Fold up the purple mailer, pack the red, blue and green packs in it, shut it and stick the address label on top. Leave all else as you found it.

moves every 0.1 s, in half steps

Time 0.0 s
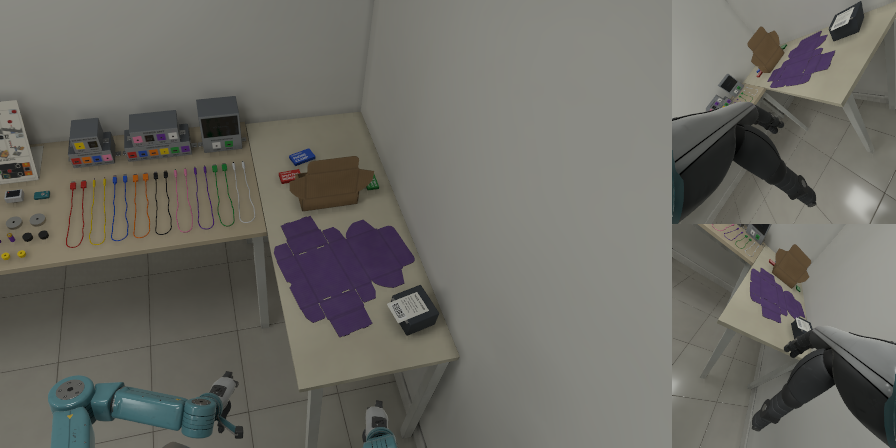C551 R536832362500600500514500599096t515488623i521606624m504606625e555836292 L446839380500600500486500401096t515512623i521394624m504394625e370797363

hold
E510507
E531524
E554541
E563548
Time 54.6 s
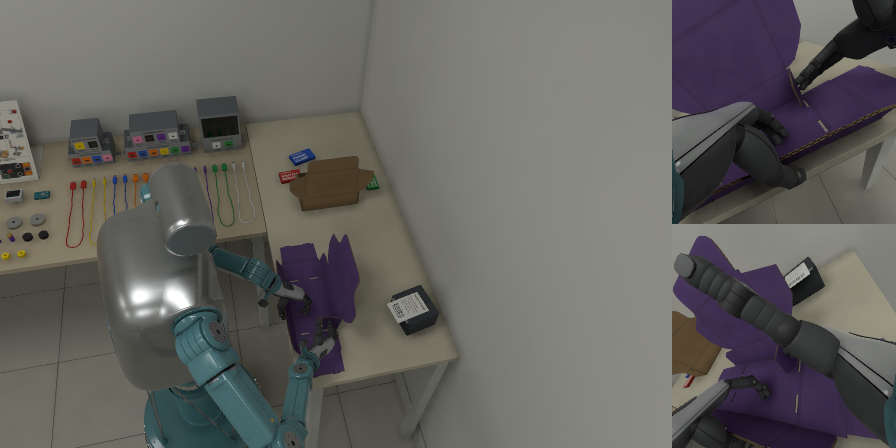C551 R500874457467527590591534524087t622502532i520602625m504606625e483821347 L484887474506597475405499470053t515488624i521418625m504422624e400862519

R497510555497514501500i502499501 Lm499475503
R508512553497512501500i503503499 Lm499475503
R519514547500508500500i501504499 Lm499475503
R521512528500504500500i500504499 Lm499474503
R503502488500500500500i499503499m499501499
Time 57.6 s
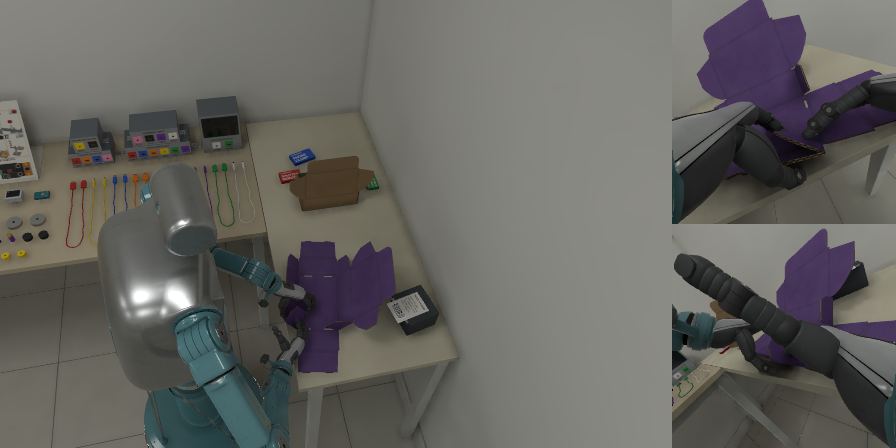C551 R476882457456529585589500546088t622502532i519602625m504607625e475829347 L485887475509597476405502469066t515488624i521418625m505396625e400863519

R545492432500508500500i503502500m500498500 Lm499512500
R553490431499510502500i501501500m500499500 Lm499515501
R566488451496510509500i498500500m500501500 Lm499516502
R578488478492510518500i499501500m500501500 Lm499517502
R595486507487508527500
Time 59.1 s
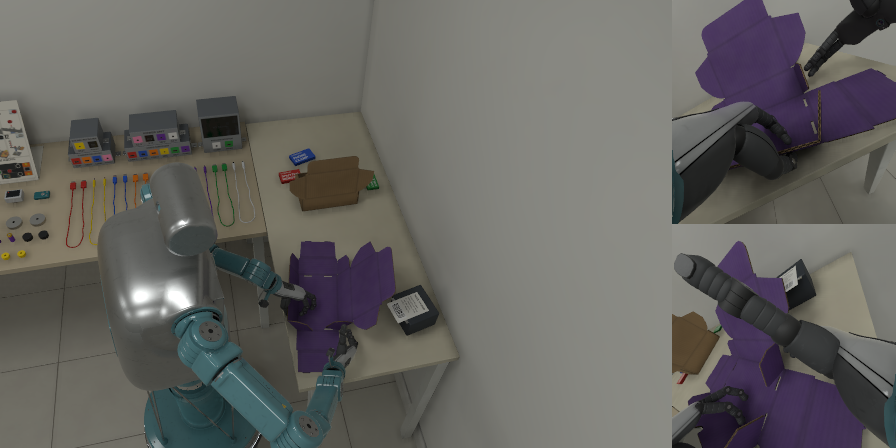C551 R515876450458529586588538530089t622502532i521604625m504606625e491809351 L485888475509597476405501470032t517463620i521437622m505395623e400863519

Lt499505502i500498501m499518502
Lt499508503i500495502
Ri500502499 Lt499516503i500486502m499517502
Rt495490516i500507497m500502499
Rt480476540i500515493m500509495
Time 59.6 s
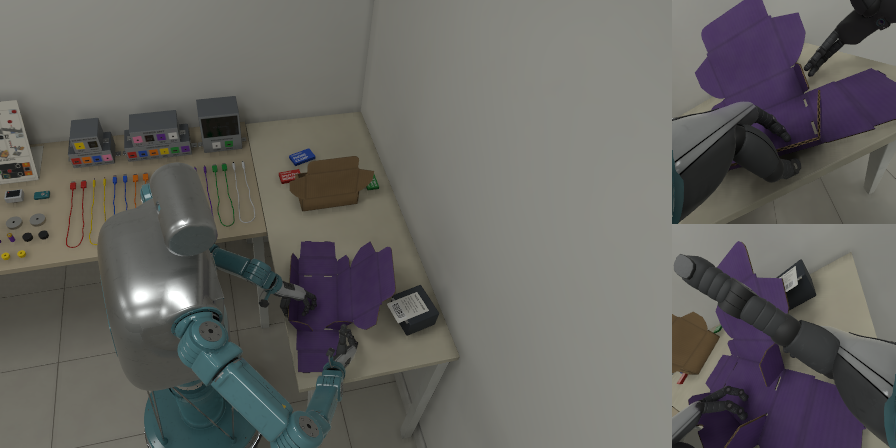C551 R515876450458529586588538530090t622500535i521604625m504607625e491809350 L485888475508597476405501470051t516477624i521426625m505396623e400863519

Rt458469556i500521488m500513492
Rt434472554i500520486m500520485
Rt417483538i500515488
Rt436493518i500509491m500510492
Rt462499504i500505494m500505496
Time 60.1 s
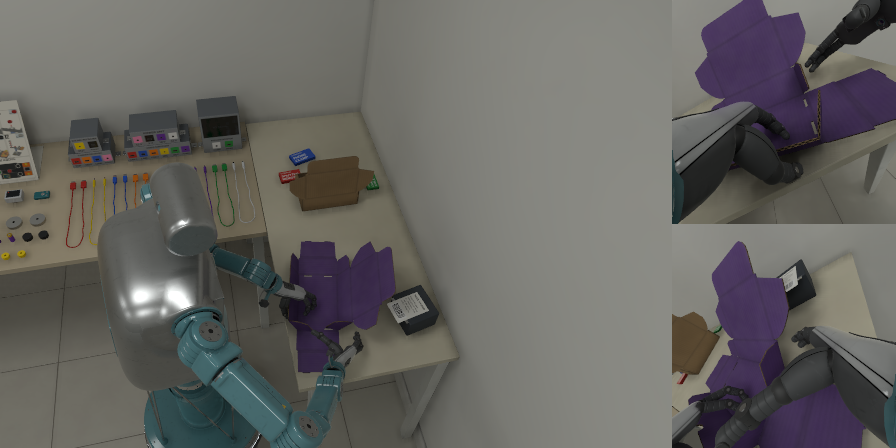C551 R515876450458529586588538530096t533463608i521628610m504628610e491809350 L485888475508597476405501470055t515480624i521423625m505396623e400863519

hold
Rt492500499 L488524493t501489499i500511499m499518503
L488514493t501479496i500517497m499521502
L490504494t502472492i500521495m499524501
Rt499500500 L493500497496502514500
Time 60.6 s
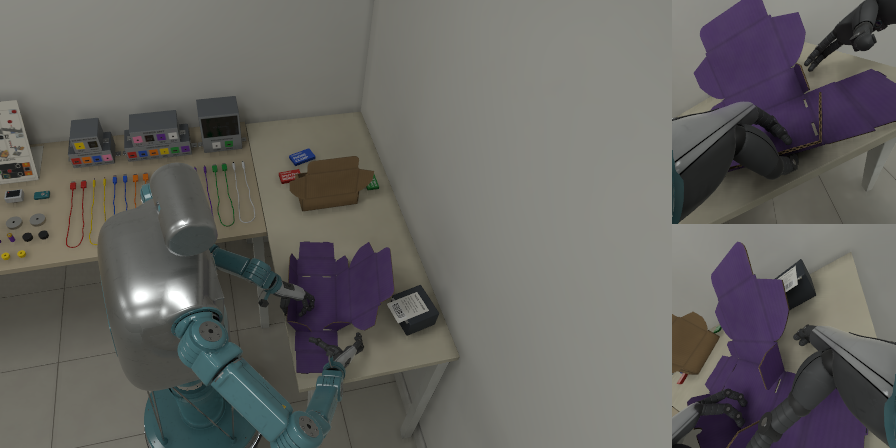C551 R515876450458529586588538530096t516463606i521630607m504631608e491809350 L484887474507597475405499470032t516467622i521436623m505403624e400863519

L496498500497504512500t502485495i499509498m499516500
L501498503498506510500t501489496i499506499m499511500
L505498504499508508500t501489496i499508498
L507498505501508509500t501495499i500506499
L506500507501508509500t500501501i501502501m500500501
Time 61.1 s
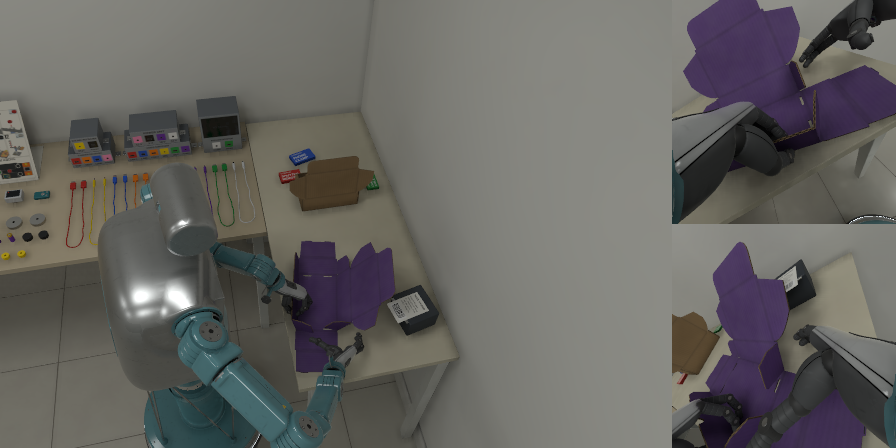C551 R515876450458529586588538530096t515463606i521630607m504631608e491809350 L484887475497597475404491475008t516457620i520444622m504424624e404862520

L507500505501508509500t501500501m500500501
L504500506501508507500t501497500i500503500m500501501
L504500506501508507500t501494498i500504499
L504502506501508507500t501495498i500503499
L505502504501508507500t501494498
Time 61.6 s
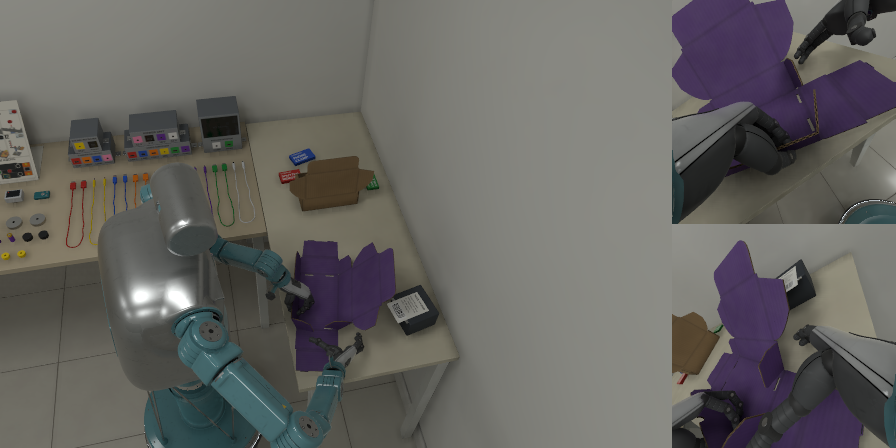C551 R515876450458529586588538530096t515463606i521630607m504631608e491809350 L485886476489597476403485482010t516460622i521445623m504425625e408860521

L505502504501508507500t501491497i499505498m500501500
L505502504501508507500t501488495i499507497m500502499e522490516
L504502506501510509500m500502500
L504502506501510509500m500501500e523486523
L504502506501508507500t501491497i500506498m500501500
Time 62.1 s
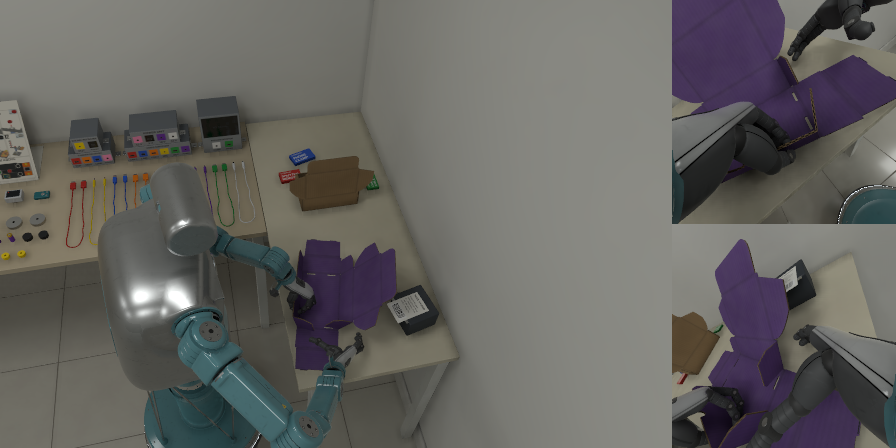C551 R515876450458529586588538530096t515463606i521630607m504631608e491809350 L486886477482596478403479489008t516459622i521445623m504427624e414858525

L505502504501508507500t502489496i500508497m500501500
L505502504501508507500t502486495i500510497m500502500
L505502504501508507500t502483493i499512496m500502500
L505502504501508507500t502481491i499513494m500503499e518490510
L503504503t502480490i499514493m500503499
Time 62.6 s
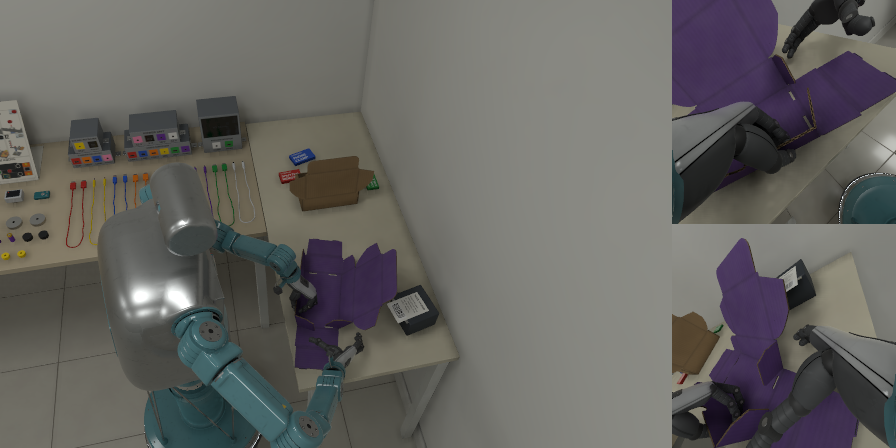C551 R515876450458529586588538530096t515463606i521630607m504631608e491809351 L487886479474595481404473496006t516458622i521445624m504430624e418856527

Lt502479490i499516493m500504499
hold
Lt502479490
R503500499 L496504494499494502500
R504500500500498500500 L494504489499490502500
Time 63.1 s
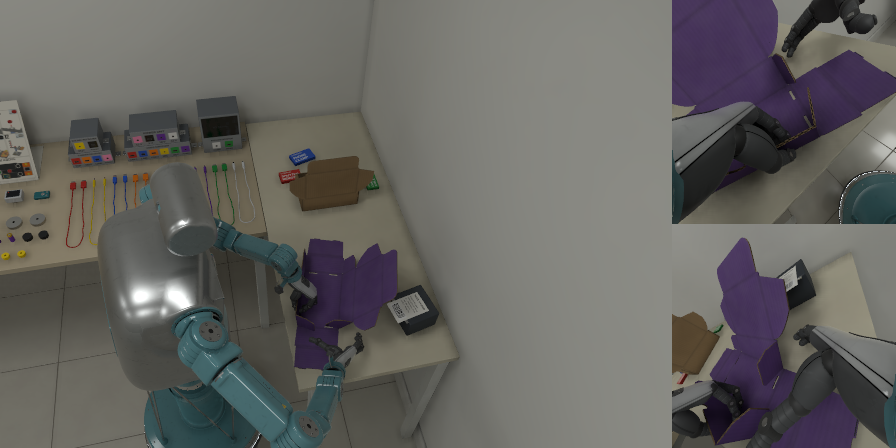C551 R515876450458529586588538530096t515463606i521630607m504631608e491809351 L487886479474595481404473495003t517458622i523446624m504434623e419855527

R506500500500496500500 L492504484500488500500t502478490i497517493m500501500
R506500500 L492504482500486500500
R507500499500498500500 L492504484499486502500
R504500500500498500500 L492506484499488502500
R506500500500498500500 L492506484502488501500t507478490
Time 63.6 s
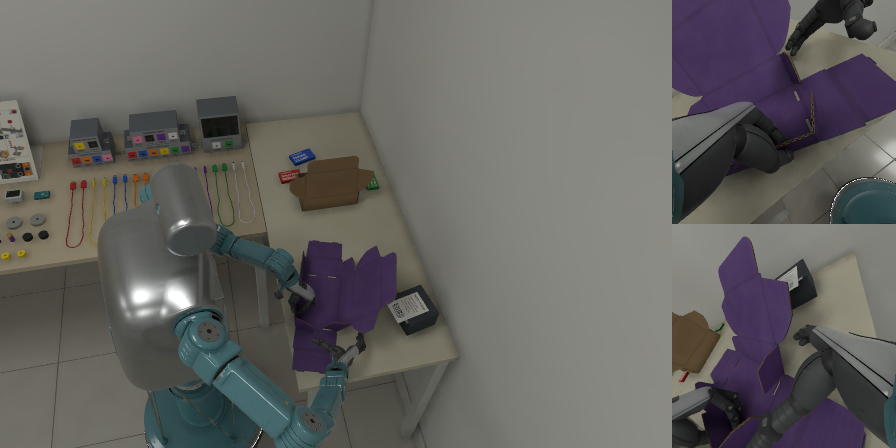C551 R517876450456529585587538532096t515463606i521630607m504631608e494807352 L486886475476595478405473484002t512457622i517445624m504434623e417857523

R506502500500496500500 L490506483502486501500
R506500500 L490506483499486502500
R504500500 L492506484499488502500
hold
R503500499 L496506494
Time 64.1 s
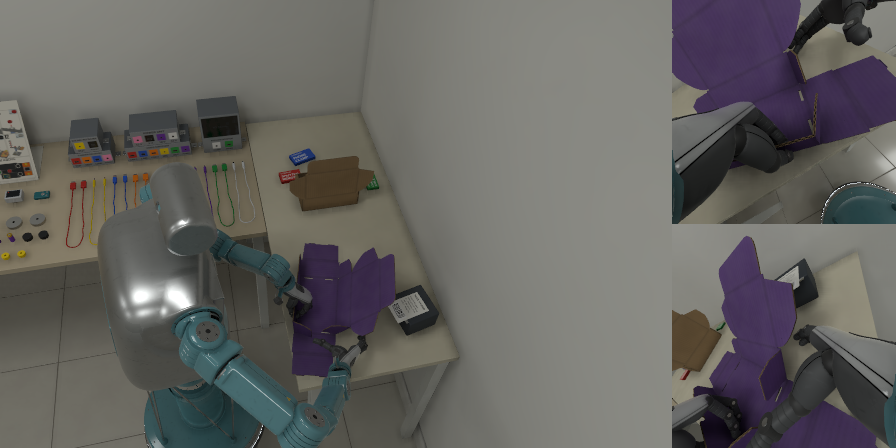C551 R518876450455529584586538534096t515463606i521630607m504631608e495806354 L484886472479595476407473475002t512457622i517445624m504434623e416858519

hold
hold
L497506497500500500500t507480490i503518492
L494504498500506489500t504490496i502509497
L492500499500510478500t500501500i500499500
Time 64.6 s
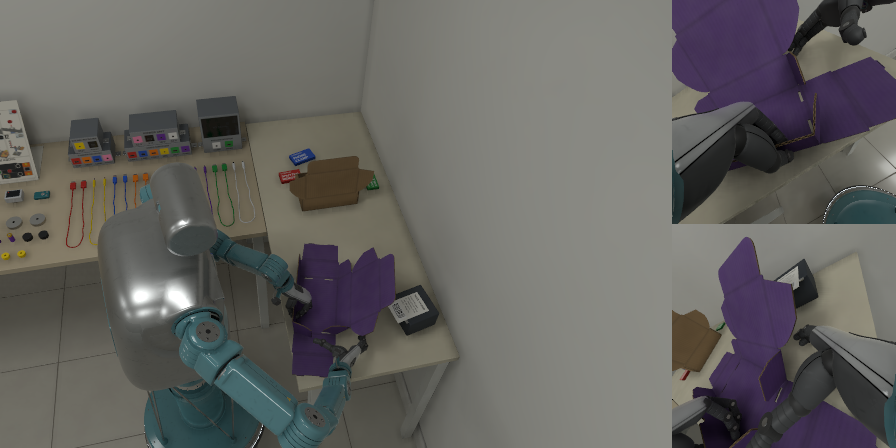C551 R518876450455529584586538534096t515463606i521630607m504631608e495806354 L484886472483596476405478477003t512458622i517445624m504434623e415858520

L491498501503514473500m500499500
L494496500501514472500t500501500i499498500m500498500
L495494502501514472500t500501500i499498500m500497500
L494494504501514472500t500502500i499497500m500496500
L494496508500512474500t502514500i500488500m500491501
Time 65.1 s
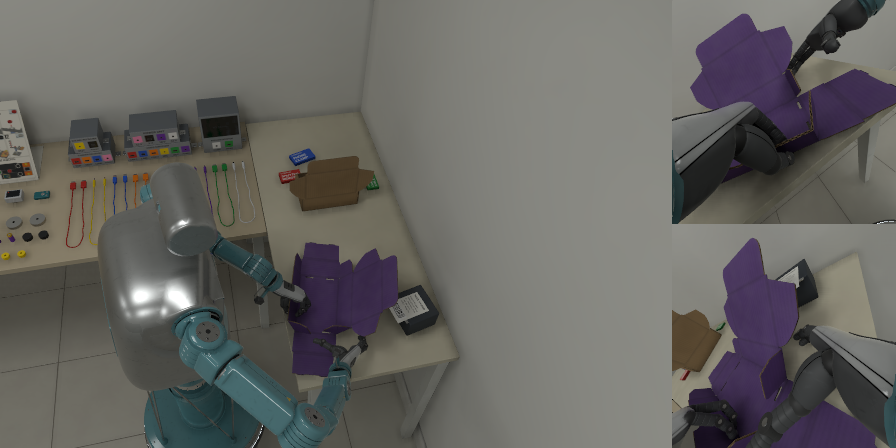C551 R518876450455529584586538534096t515463606i521630607m504631608e495806354 L483885473505598479401502489010t512461623i516441624m504431623e406860527

L494498510497512477500t503515501i502489501m500493502
L496500514498512480500i503492501
L497500518498510480500t501506501m500500501
L496500520498510480500t501502501i503499500m500502501
L496500520498510480500m500504501
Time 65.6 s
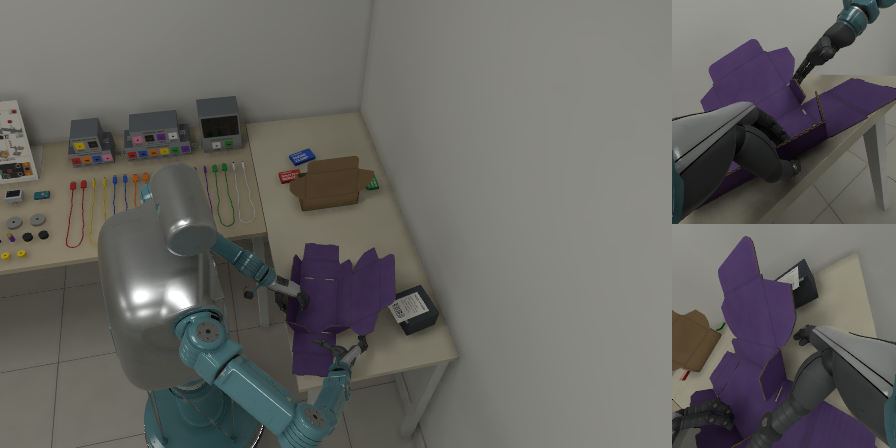C551 R518876450455529584586538534096t515463606i521630607m504631608e495806354 L483884477520595475402521499032t515476624i520431625m504426625e396858536

L498502521497510481500m500504500
L499502519499510482500m500504500
L497500512498506488500
L498500504
hold
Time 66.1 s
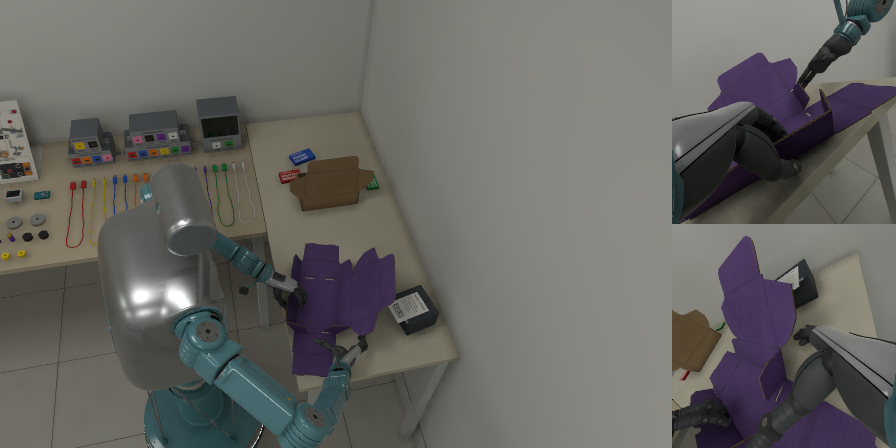C551 R518876450455529584586538534096t515463606i521630607m504631608e495806354 L483884480529592473405531503030t515476624i521431625m504430625e391856542

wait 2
Lt500498500i500502500m500503500
Lt500495500i500504500m500505500
L498502499i500504500m500505500
Lt500496500i500504500m500505500
Lt500496500i500504500m500505500
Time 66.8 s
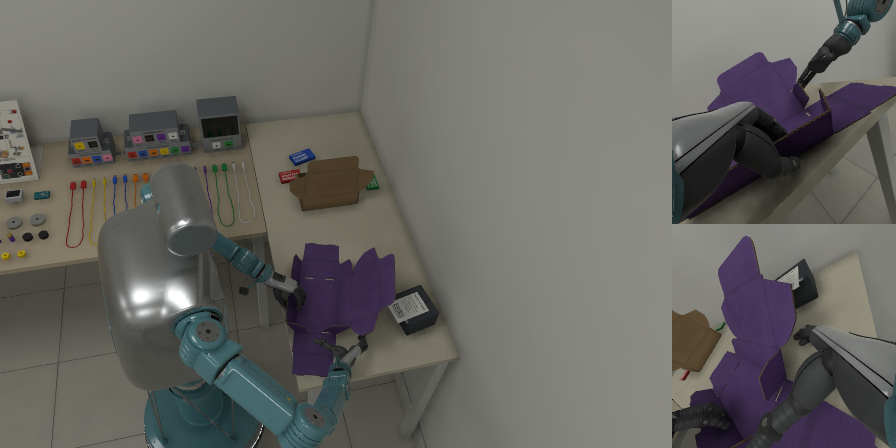C551 R518876450455529584586538534096t515463606i521630607m504631608e495806354 L483885480529592473405531503019t515471624i521436625m504437625e390856542

L497500501t500496500i500504500m500505500
Lt500496500i500505500m500505500
L500500500t500496500i500505500m500505500
Lt500496500i500505500m500505500
Lt500496500i500505500m500505500
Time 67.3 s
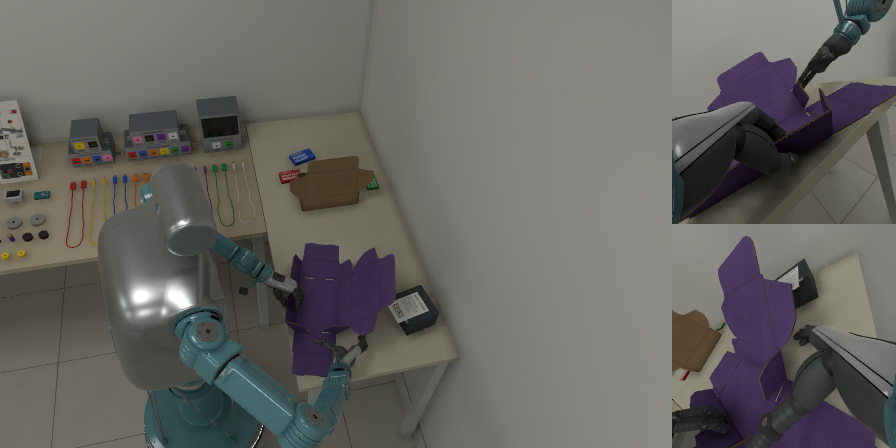C551 R518876450455529584586538534096t515463606i521630607m504631608e495806354 L482885480529592473405531503006t515465624i521443625m504444626e390856542

Lt500496500i500505500m500506500
Lt500496500i500505500m500500499
Lt500499500m500501499
Lt501490496i500506497m500504497
L502500496499496508500t502480491i499512494m501509496e514502497
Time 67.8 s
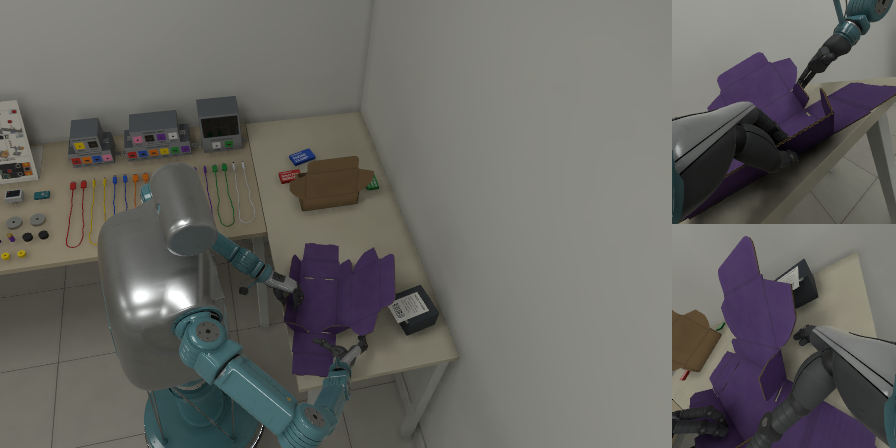C551 R518876450455529584586538534096t515463606i521630607m504631608e495806354 L482885480528592473405530503000t516462624i521448625m504446625e390856542

L500500494499490517500t503473487i499516491m501511495
L502498490498488521500
L502498490498488521500i500515493
L503498493498488521500
L503500493498488521500
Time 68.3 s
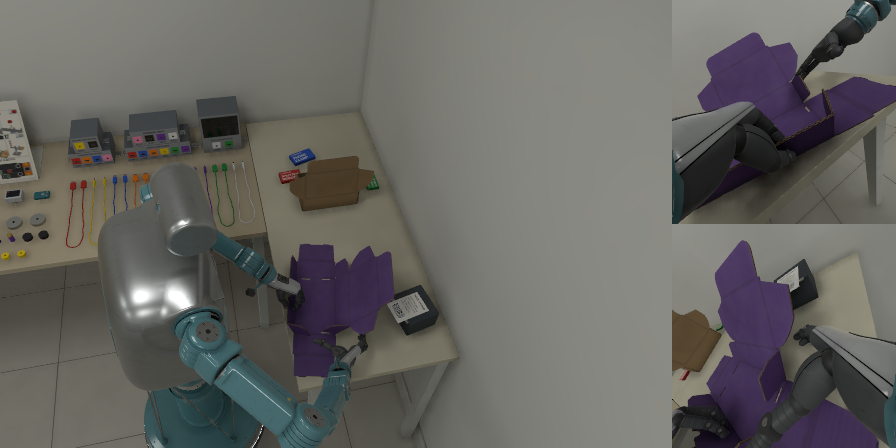C551 R518876450455529584586538533096t515463606i521630607m504631608e495806354 L482884478514595473401513493000t514461623i517449624m505447625e397858537

L501500492498490521500
L501500492498490521500
L503500493497488523500
L504500491497488523500
L502500490498488521500
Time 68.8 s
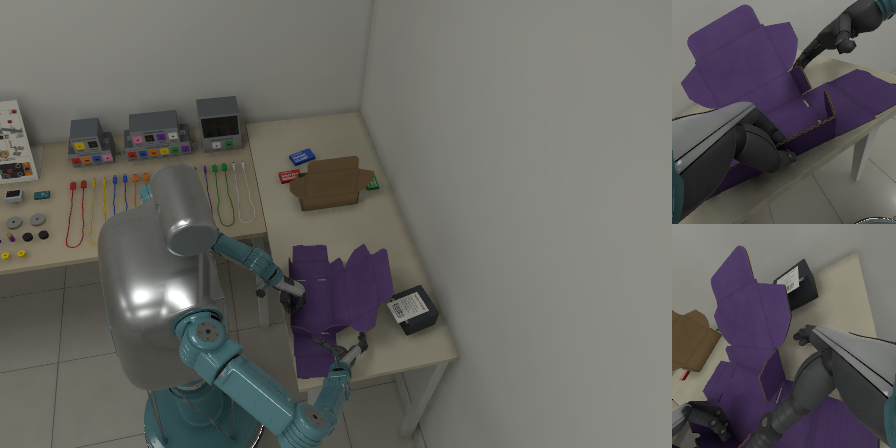C551 R518876450455529584586538533096t515463606i521630607m504631608e495806354 L482884476500596472401496484000t514461624i517449624m505447625e404859530

L501500492498488521500
L503500493498488521500
L503500493499488519500
L502500494499492513500
hold
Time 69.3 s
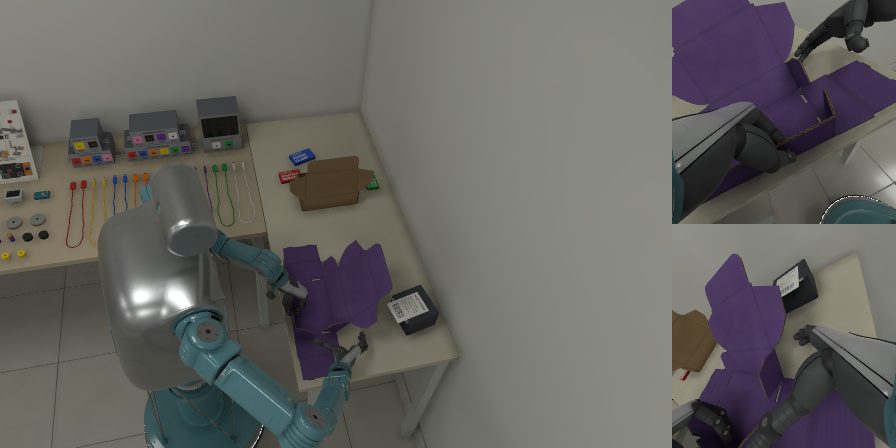C551 R518876450455529584586538534096t515463606i521630607m504631608e495806354 L483884473487594470405479475000t514461624i517449624m505447625e410859524

hold
R487502525497504497500t500503503i500497503m500497503
R476502548495508496500t500502501i500498501m500499500
R468502556494508498500t500507505i500495503m500497501
R473500549493508497500t500503503i500497503m500497503
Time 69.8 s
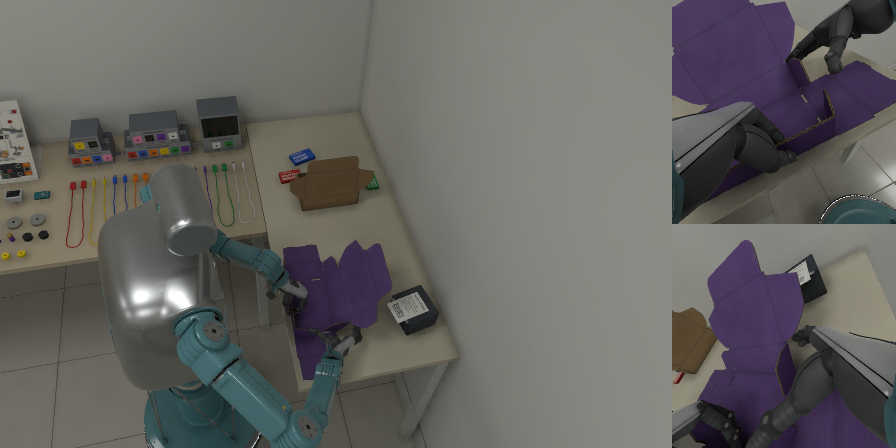C551 R513877459459533585588537528096t516467609i521626609m504628609e491815353 L483884474487594470405479475000t514461624i517449624m505447625e411859524

R468500541492508494500t500504503i500497503m500498502e438590494
R461498527489508489500t500509505i500493504m500496502e433580494
R454494516487510484500t500500499i500499500m500499500e436566493
R447494508484508482500t500501500i500498501m500499500e441554495
R459494505488506486500m500500501e460534498
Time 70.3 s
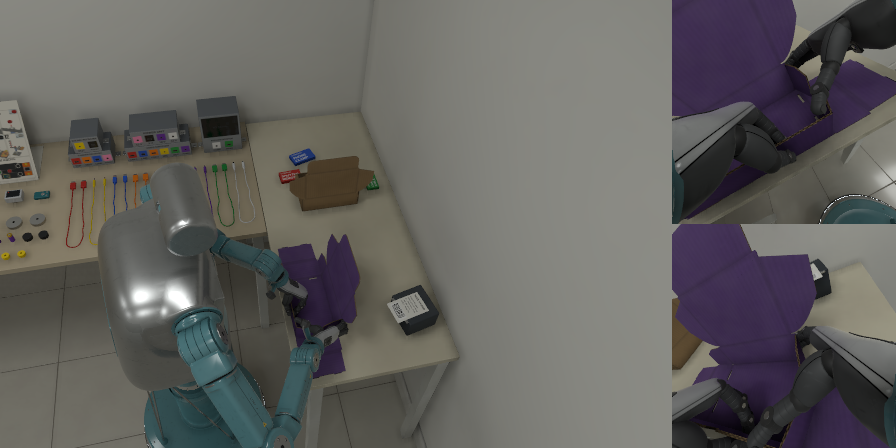C551 R503876464470547583594529518096t515471612i521624611m504626611e475834351 L482884474487594470406479475000t514461624i517449624m505448625e410859524

hold
Rt500501501i500498502 L500500500
R497500501500500500500i500497502m500498501
Rt500502502m500497501
Rt500496498i500502498m500500501
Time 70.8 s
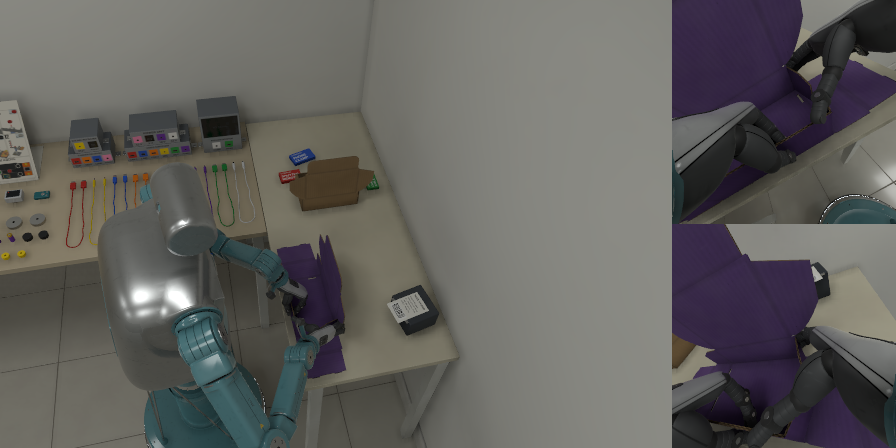C551 R502876464472548583595528516096t516473613i521622613m504626612e473836351 L482884474487594470406479475000t514461624i517449624m505448625e410859524

Ri501504498
R497502503500498500500
R490506509497492497500m500499500
R483512515493488495500m500498500
R486520512496490494500t500499500i500499501m500497501
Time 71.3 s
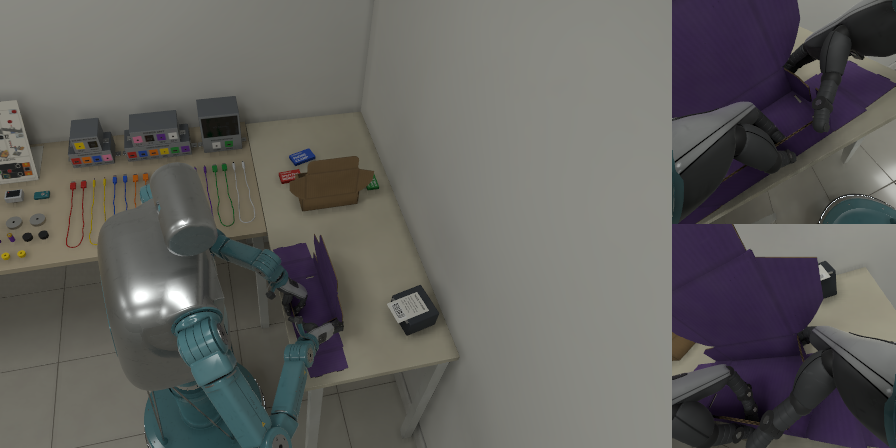C551 R500878466469551580595525521096t515468611i522628609m505629611e474836352 L482884474487594470406479475000t514461624i517449624m505448624e410859524

R489526506i500498501m500496501
R490530502501498498500i499496502m499495502
R491530501501500498500i499494503m499495502
R489526500i499494504m498495503 Lt505473487i502515492m500508496
Rt494504502i499496502m498497501
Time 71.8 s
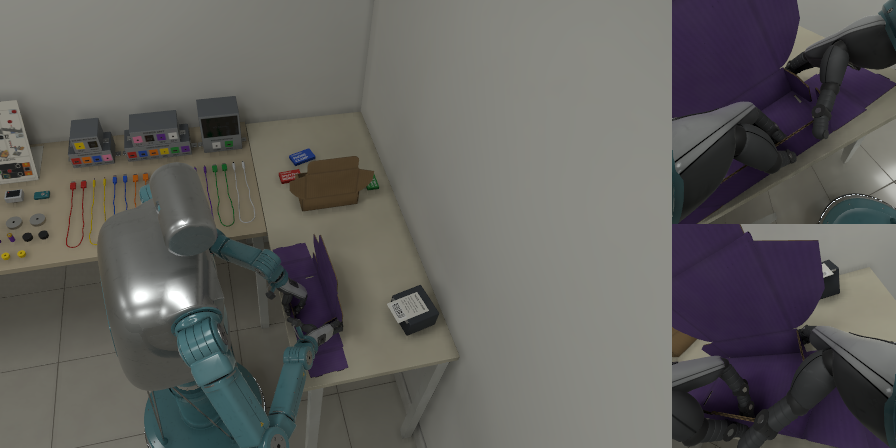C551 R500881466469551580595522522096t523465609i523628609m506628611e472838353 L482884474487595470406479474000t515461624i522449624m505448624e410859524

Rt493507504i498495503m498497501 Li501513493
Rt492508505 Li497506497m500507496
Rt493510506i498494504m498496502 Lt503474488i496504498m500506497
Rt493510507i498493505m498495502 Lt502487495i499503499m500503498
Lt501501501i502502500m501501500
Lt501502500i503501499m501500499
